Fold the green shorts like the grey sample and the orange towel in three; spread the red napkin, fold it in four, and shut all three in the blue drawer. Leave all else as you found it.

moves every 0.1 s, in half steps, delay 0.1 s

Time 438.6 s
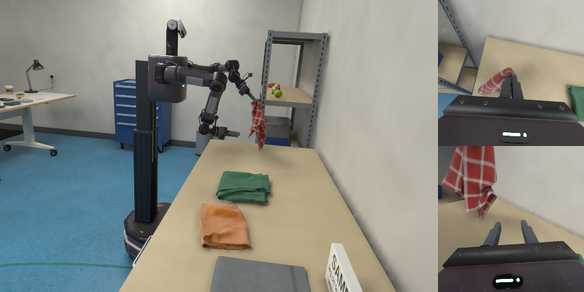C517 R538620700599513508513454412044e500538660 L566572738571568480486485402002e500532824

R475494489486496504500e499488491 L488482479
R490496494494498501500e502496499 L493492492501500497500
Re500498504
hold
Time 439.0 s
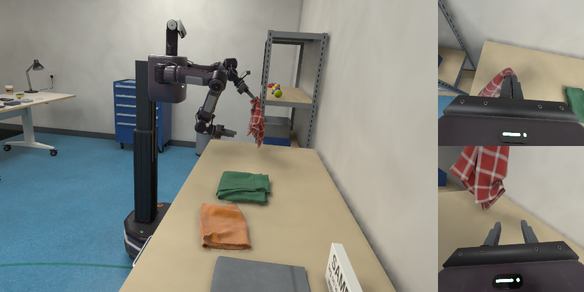C517 R533619697598517511519445419044e500536657 L564569734573565480486486402002e502530821

L497498499
hold
hold
hold
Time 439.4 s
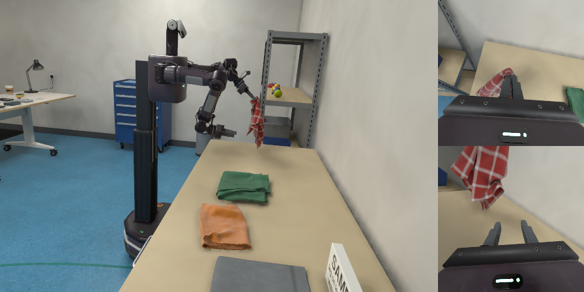C517 R533619698598517511519444419044e500536657 L564569735573565480486486402002e502530821

hold
hold
hold
hold
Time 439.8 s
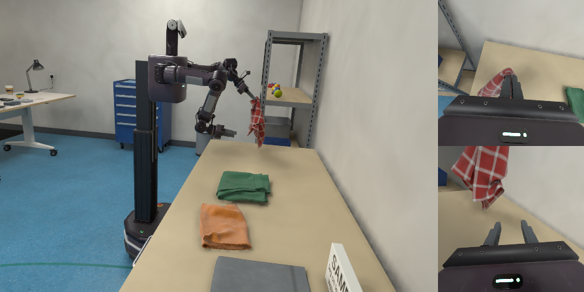C517 R533619698598517511519445419044e500536657 L564569734573565480486486402002e502530821

hold
hold
hold
hold
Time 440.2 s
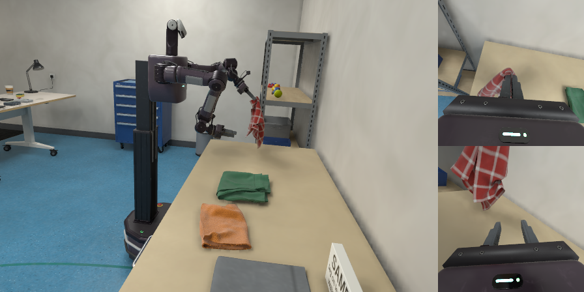C517 R533619698598517511519445419044e500536657 L564569734573565480486486402002e502530821

hold
hold
hold
hold
